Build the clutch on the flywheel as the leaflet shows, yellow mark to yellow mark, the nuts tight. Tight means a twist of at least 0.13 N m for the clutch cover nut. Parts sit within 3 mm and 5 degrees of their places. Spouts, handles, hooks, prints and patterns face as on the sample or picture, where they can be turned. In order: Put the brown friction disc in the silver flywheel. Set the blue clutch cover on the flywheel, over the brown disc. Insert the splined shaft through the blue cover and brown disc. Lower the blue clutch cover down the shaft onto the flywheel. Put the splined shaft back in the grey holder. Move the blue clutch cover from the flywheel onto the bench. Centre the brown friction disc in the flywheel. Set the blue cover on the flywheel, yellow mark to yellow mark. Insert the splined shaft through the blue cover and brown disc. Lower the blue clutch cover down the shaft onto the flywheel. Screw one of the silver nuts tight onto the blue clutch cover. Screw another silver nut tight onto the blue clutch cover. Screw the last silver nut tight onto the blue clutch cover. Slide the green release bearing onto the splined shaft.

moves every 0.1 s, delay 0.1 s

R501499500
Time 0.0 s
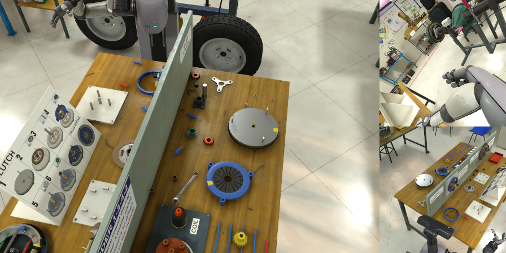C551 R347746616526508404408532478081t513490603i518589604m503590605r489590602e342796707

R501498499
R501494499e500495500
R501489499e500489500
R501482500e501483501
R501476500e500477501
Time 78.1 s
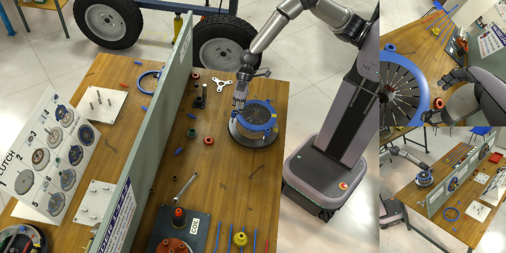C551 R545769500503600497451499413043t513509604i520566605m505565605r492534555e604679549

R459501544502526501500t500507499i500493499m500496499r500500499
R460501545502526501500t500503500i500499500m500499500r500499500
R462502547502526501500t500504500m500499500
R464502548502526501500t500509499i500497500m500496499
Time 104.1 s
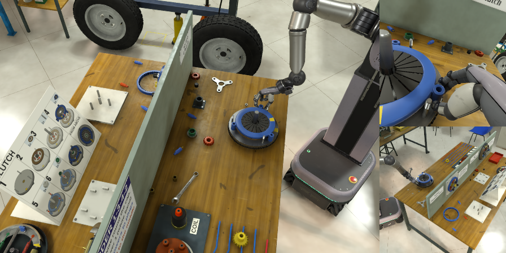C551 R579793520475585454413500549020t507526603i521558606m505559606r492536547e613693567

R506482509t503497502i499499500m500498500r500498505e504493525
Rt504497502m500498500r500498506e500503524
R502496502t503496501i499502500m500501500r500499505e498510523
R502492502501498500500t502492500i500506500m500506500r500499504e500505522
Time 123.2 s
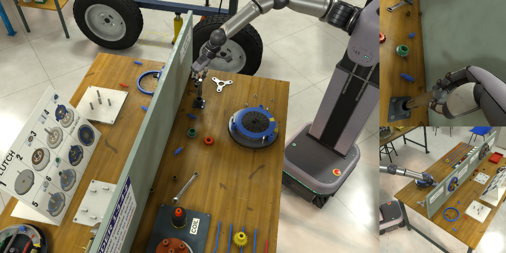C551 R509773539499600498417498444012t513525604i522551606m505548605r492536547e590702584

R501511500
R502511500
R501511500
R502512500
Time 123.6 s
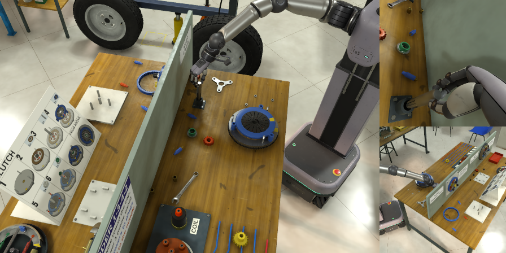C551 R508778539499600498417498444012t513525604i522551606m505548605r492536547e589705583

R502512500
R502512501
R501513501t505518494i495485494m500497500
R500512501
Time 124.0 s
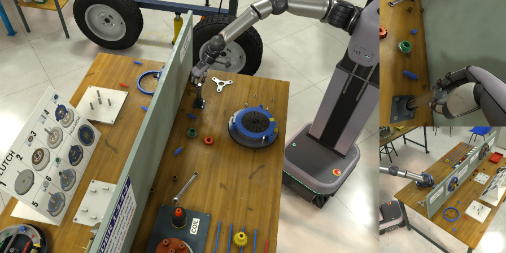C551 R509779538498600497417497444012t513524604i522550606m505548604r492536547e589707583

hold
hold
R501504500t501518494i499489496m500494496
R502499500
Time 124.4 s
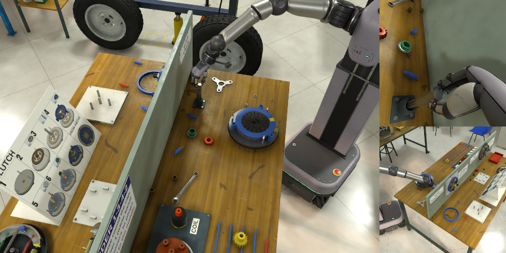C551 R509779538498600497417496444012t512524604i520550606m505548605r492536547e589707583

R502498500
R503499499
R503500500
R502500501
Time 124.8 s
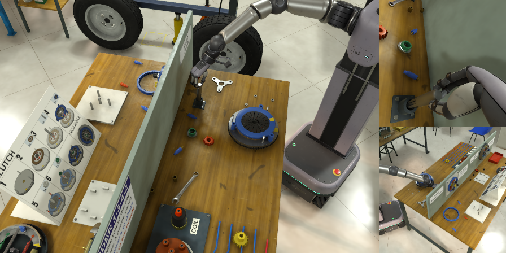C551 R509779538498600498417498444012t512524604i521550606m505548604r492536547e589705583

R500500501t503518495
R498500501
R499500499
R500501498
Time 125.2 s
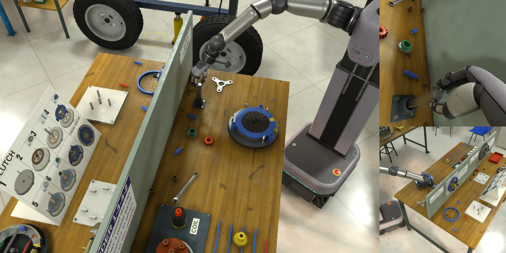C551 R508779538498600498417498444012t512524604i521550606m505548604r492536547e589706583

R502501498
R503502498
R502503499
R501505501t504518494i497488495m499494497
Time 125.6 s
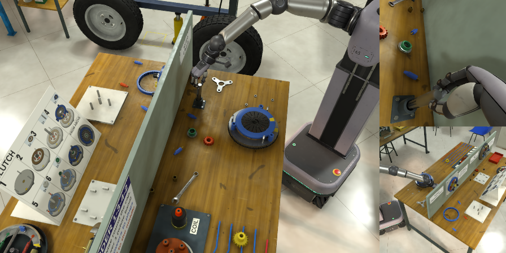C551 R509779538498600498417497444012t512524605i521550606m505548604r492536547e589706583

hold
hold
hold
hold
R501500500
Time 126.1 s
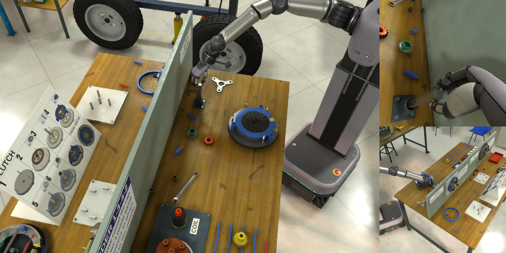C551 R509779538498600498417497444012t512525604i521550606m504548604r492536547e589706583

R502496501
hold
R502496500
hold
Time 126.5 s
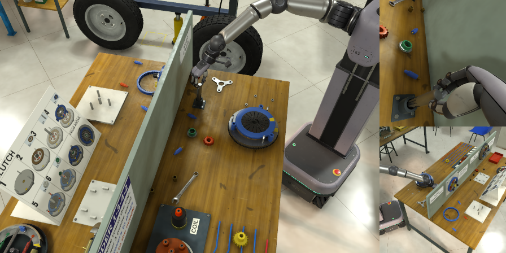C551 R509779539499600498417498444012t513525604i521551606m504548604r492536547e589705584

R502496500500500500500t505518494i496486495m501495498
hold
hold
hold
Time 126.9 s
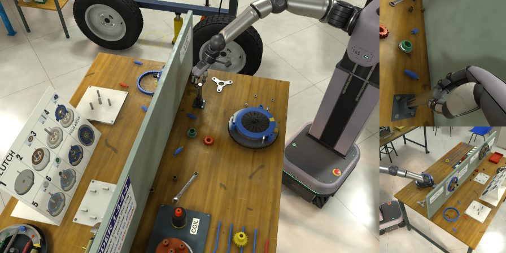C551 R509778539499600498417498444013t516525604i520552606m505548604r492536547e589705584

Rt501518494
hold
R501497499
Rt499518494m499496498
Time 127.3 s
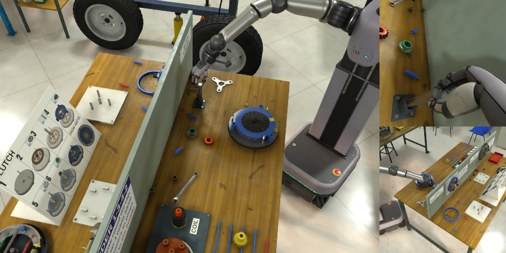C551 R509778539499600498417498444013t516525604i519552606m506548604r492536547e589705584

hold
hold
hold
R501497500
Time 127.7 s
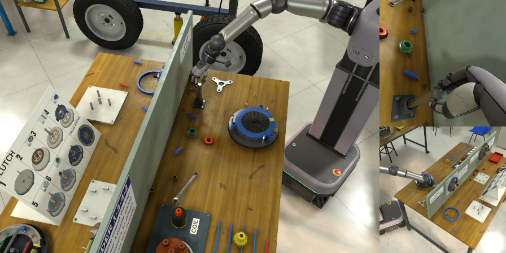C551 R509778538499600498417498444012t514525604i519552606m504548605r492536547e589705583

R500498500
R500499500
R501501500
R502502500
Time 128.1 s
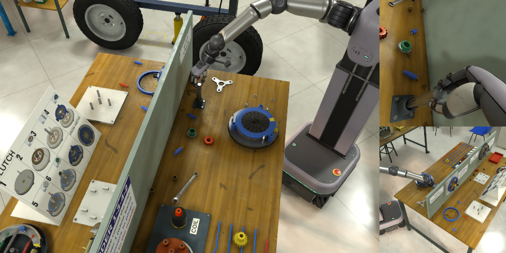C551 R508778538499600498417498444012t514525604i519552606m504548605r492536547e589705583

R502503501
hold
hold
hold
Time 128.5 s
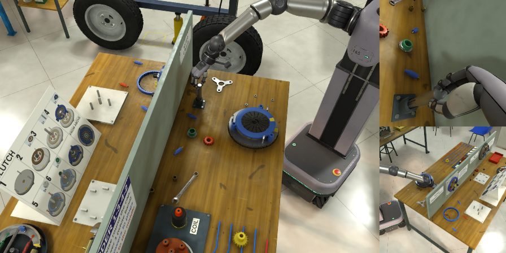C551 R509780539499600498417498444012t513525604i519552606m504548605r492536547e589706583

hold
hold
R502500499
R501503499t500517495
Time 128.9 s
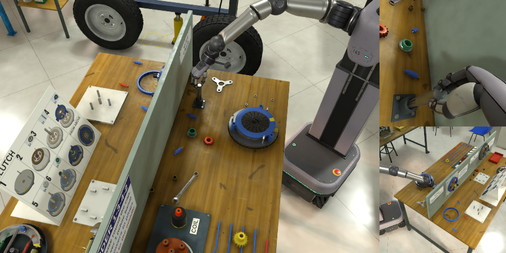C551 R509780539499600498417498444012t513525604i519552606m504548605r492536547e589706583

R501505500
R501505500
R502503500
hold
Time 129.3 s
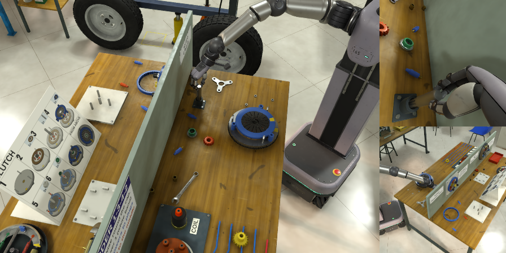C551 R508782539499600498417498444013t512524604i519551606m504548605r492536547e589708582

hold
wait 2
Rt503518494m501496498
R502498500t502514496i499490497m500497499
Rt501505499i500496499m500499500
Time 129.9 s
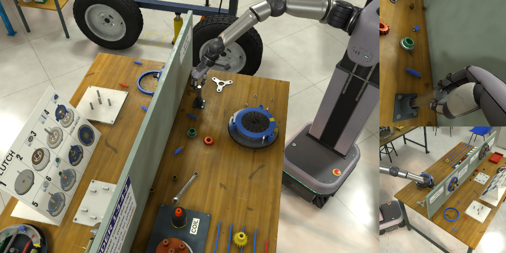C551 R509783539499600498417498444013t512524604i519551606m505548605r492536547e589708582

Rt500499500i500501500m499500500
R501498500t500498500i499502500m500502500
Rt500497500i499503500m500503500
Rt500496500i499504500m500504500
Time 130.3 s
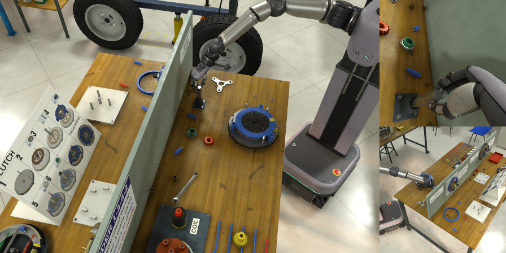C551 R508782538499600498417498444018t512522605i519554606m504551605r492536547e589708582

Rt500493500i500509499m500510500r500499504
Rt501495500i500507499
Rt501498500m501507500r500499504
Ri501501500r500499505
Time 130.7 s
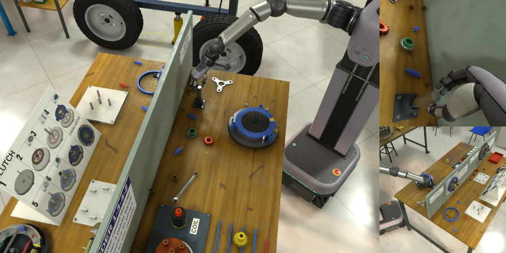C551 R508782538499600498417498444032t512517605i519561605m505560605r492535551e589708582

R502498500
R502493500
R502485500r500500502
R501474500r500500501
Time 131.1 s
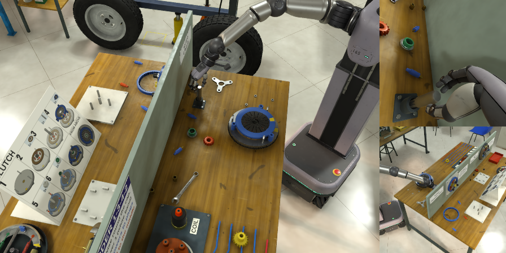C551 R509782539499600498417498444032t512517605i520561606m505561605r492534555e589707583

R501467500
R501472500
hold
hold
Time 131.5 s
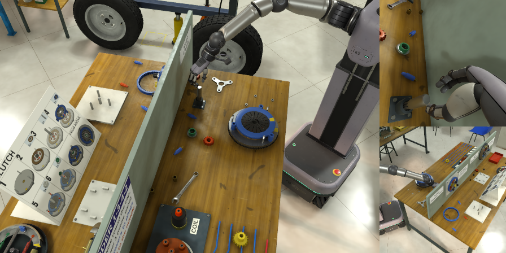C551 R509773539499600498417498444032t512517605i520561606m505561605r492534555e590702584

hold
hold
hold
R504498496499500500500
R510498486497499500500
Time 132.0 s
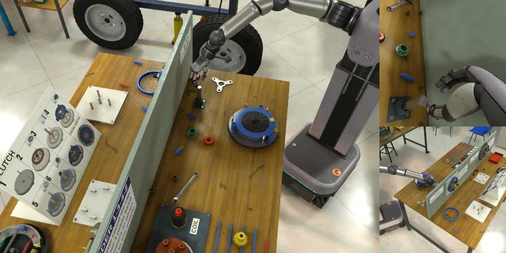C551 R509773539499600498417498444032t512517605i520561606m505561605r492534555e590702584

R519498472493499499500
R529498459489499498500e504485492
R540498451486500496500e506479489
R548499452485503495500e509472487
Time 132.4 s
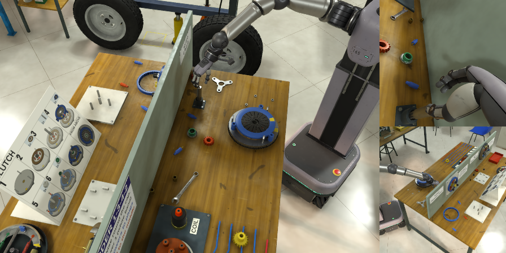C551 R514772529500600490417495444032t512517605i520561606m505561605r492534555e591698582

R553499461486508495500e512467487
R553501477487513495500e515464488
R550501495490518495500
R543502513493522496500
